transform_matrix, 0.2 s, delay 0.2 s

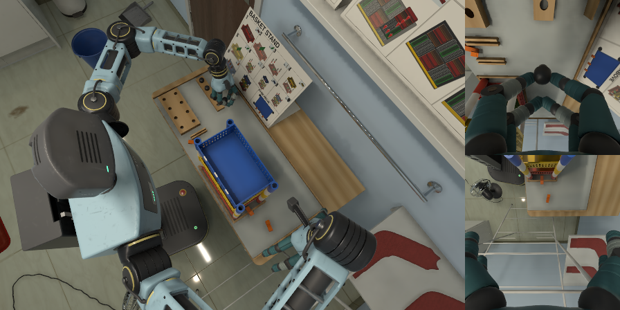R 438 -309 449, 0 0 -100, 98 17 0, 112, tips 19 -86 119, 19 86 119, -19 87 118, -19 -86 119. L 488 239 162, 8 -36 -93, 98 19 1, 16, tips 19 16 129, 19 -17 131, -19 -5 127, -19 5 126. Base. Camera 271 -231 1066, 16 27 -95, 92 -39 4
right matrix: -0.174 0.985 -0.005 0.438 0.985 0.174 0.002 -0.309 0.003 -0.004 -1.000 0.449; gripper: 0.112; thumb: 0.019 -0.086 0.119; index: 0.019 0.086 0.119; middle: -0.019 0.087 0.118; ring: -0.019 -0.086 0.119
left matrix: -0.177 0.981 0.079 0.488 0.912 0.194 -0.362 0.239 -0.371 0.008 -0.929 0.162; gripper: 0.016; thumb: 0.019 0.016 0.129; index: 0.019 -0.017 0.131; middle: -0.019 -0.005 0.127; ring: -0.019 0.005 0.126
base: 0.000 0.000 0.000

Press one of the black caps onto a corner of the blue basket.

right matrix: -0.174 0.985 -0.004 0.437 0.985 0.174 0.002 -0.310 0.003 -0.003 -1.000 0.450; index: 0.019 0.087 0.118; middle: -0.019 0.088 0.118; ring: -0.019 -0.087 0.118
left matrix: -0.230 0.969 0.094 0.511 0.901 0.248 -0.357 0.152 -0.369 0.002 -0.930 0.237; gripper: 0.001; thumb: 0.019 0.002 0.124; index: 0.019 0.008 0.118; middle: -0.019 0.007 0.120; ring: -0.019 -0.007 0.120
